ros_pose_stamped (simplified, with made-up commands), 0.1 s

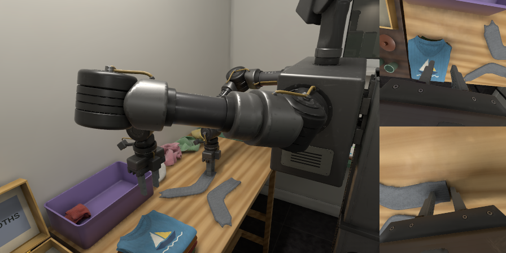R 480 -108 14, -1 5 -100, 15 -99 -5, 37. L 452 328 202, 0 0 -100, -9 -100 0, 40. Base. Camera -29 792 662, 53 -76 -37, -83 -55 -4
right_pose: {position: {x: 0.4803, y: -0.1079, z: 0.0135}, orientation: {x: -0.997, y: -0.075, z: 0.002, w: 0.026}}
right_gripper: {position: 0.0374}
left_pose: {position: {x: 0.4524, y: 0.3275, z: 0.2024}, orientation: {x: 0.999, y: -0.045, z: 0.001, w: 0.001}}
left_gripper: {position: 0.0405}
base: {forward: 0.0000, left: 0.0000, turn_left: 0.000}

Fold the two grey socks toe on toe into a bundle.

right_pose: {position: {x: 0.4805, y: -0.1081, z: 0.0124}, orientation: {x: -0.997, y: -0.075, z: 0.002, w: 0.027}}
right_gripper: {position: 0.0344}
left_pose: {position: {x: 0.4531, y: 0.3271, z: 0.2023}, orientation: {x: 0.999, y: -0.045, z: 0.001, w: 0.001}}
base: {forward: -0.0001, left: 0.0000, turn_left: 0.000}
